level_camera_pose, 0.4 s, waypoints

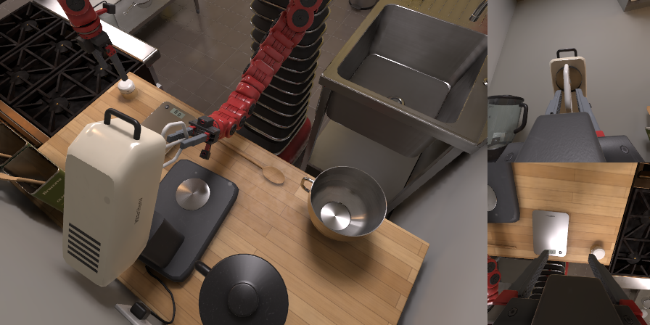R -417 622 663, 0 100 0, -81 0 58, 80. L -181 585 380, -37 -64 -67, -87 0 49, 28. Camera 890, -3 88 48, 100 4 0
R396655416500600500419500558080 L455646345463436433413500549028

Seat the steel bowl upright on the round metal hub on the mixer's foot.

L456648347463436433413500549034
